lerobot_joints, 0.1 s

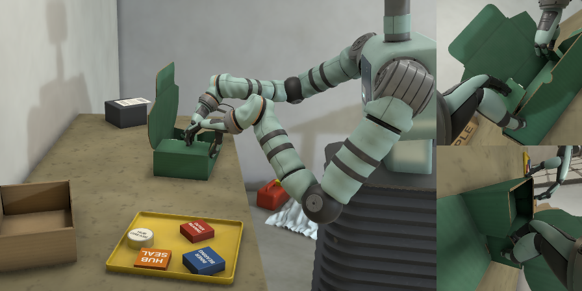R joints 51 39 -37 88 79 -59 -45, 614 -113 43, 60 -2 -80, 3 100 0, 0, tips 12 32 104, 18 42 105, 4 41 103. L joints 32 13 -26 117 23 -93 57, 530 63 79, 37 -7 -93, -91 17 -37, 58, tips 11 -4 105, 17 -74 106, 4 -75 105. Torso joints 221. Base. Camera 307 1300 537, 13 -93 -34, -99 -15 4
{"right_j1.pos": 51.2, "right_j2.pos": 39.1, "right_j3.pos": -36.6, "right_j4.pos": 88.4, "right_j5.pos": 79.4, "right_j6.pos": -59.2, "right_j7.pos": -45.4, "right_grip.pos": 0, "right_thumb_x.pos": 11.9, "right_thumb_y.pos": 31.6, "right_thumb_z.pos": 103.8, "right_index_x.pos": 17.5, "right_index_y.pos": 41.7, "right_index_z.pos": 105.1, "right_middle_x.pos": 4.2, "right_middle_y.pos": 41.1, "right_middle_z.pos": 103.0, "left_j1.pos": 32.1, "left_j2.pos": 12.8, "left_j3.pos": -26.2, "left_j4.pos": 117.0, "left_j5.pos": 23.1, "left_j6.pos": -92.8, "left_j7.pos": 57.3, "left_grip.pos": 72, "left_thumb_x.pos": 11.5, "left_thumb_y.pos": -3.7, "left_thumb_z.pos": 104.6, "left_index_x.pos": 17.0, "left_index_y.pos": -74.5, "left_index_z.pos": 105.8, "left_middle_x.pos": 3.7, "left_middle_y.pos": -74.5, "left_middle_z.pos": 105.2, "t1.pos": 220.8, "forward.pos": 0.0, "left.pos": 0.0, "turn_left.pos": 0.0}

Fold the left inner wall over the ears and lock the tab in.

{"right_j1.pos": 51.2, "right_j2.pos": 38.9, "right_j3.pos": -36.7, "right_j4.pos": 87.8, "right_j5.pos": 79.8, "right_j6.pos": -59.2, "right_j7.pos": -45.9, "right_grip.pos": 0, "right_thumb_x.pos": 14.7, "right_thumb_y.pos": 56.6, "right_thumb_z.pos": 91.8, "right_index_x.pos": 15.7, "right_index_y.pos": 24.4, "right_index_z.pos": 95.9, "right_middle_x.pos": 3.8, "right_middle_y.pos": 36.7, "right_middle_z.pos": 100.8, "left_j1.pos": 36.0, "left_j2.pos": 12.4, "left_j3.pos": -24.7, "left_j4.pos": 114.0, "left_j5.pos": 32.3, "left_j6.pos": -101.6, "left_j7.pos": 59.6, "left_grip.pos": 52, "left_thumb_x.pos": 13.2, "left_thumb_y.pos": -8.2, "left_thumb_z.pos": 104.7, "left_index_x.pos": 17.2, "left_index_y.pos": -73.0, "left_index_z.pos": 106.0, "left_middle_x.pos": 3.7, "left_middle_y.pos": -73.1, "left_middle_z.pos": 105.2, "t1.pos": 220.1, "forward.pos": 0.0, "left.pos": 0.1, "turn_left.pos": 0.0}
